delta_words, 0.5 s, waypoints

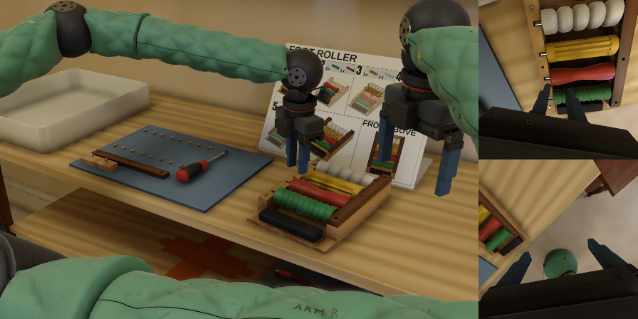R 258 362 703, 0 100 1, 47 1 -88, 110. L 124 512 1017, 1 100 1, 52 0 -86, 30. Base. Camera 611, 0 44 90, 100 0 0

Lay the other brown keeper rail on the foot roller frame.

R right 0 L left 186 down 9 away 82 cw 28 tipleft 1
